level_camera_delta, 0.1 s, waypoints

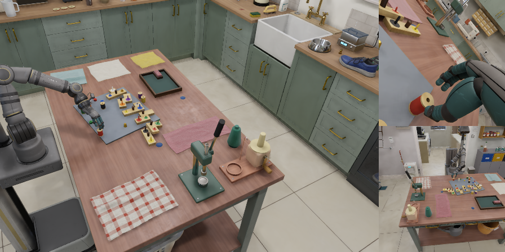R -441 1012 1161, 15 98 -14, 72 -21 -67, 38, tips 13 14 104, 20 64 105, 5 65 105. Base. Camera 1084, 2 65 76, 100 -4 0

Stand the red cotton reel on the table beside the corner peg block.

R501500500500500500501t500500500i500500500m500500500 B501500500
